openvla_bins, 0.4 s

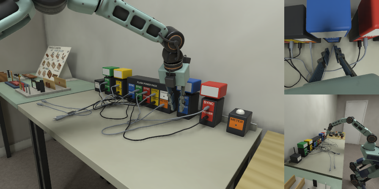R 141 45 746, 18 78 59, 87 15 -46, 22. Base. Camera 312, 2 -96 -27

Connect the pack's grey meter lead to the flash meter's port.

128 131 131 123 181 147 40 128 128 128
